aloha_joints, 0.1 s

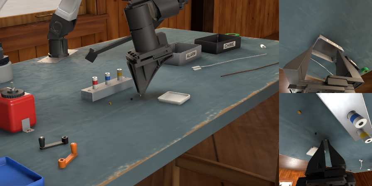R joints 33 37 78 50 92 1, 436 -59 819, 23 12 -97, -53 85 -2, 14. L joints 1 26 73 82 92 2, 399 297 920, -1 4 -100, -1 100 4, 75. Camera 680 -1021 1136, -24 92 -31, 97 24 -1
[0.024, 0.449, 1.279, 1.428, 1.612, 0.034, 1.00, 0.579, 0.644, 1.364, 0.874, 1.599, 0.015, 0.18]

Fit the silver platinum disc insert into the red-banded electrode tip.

[0.024, 0.449, 1.279, 1.428, 1.612, 0.034, 1.00, 0.575, 0.653, 1.366, 0.867, 1.586, 0.015, 0.18]
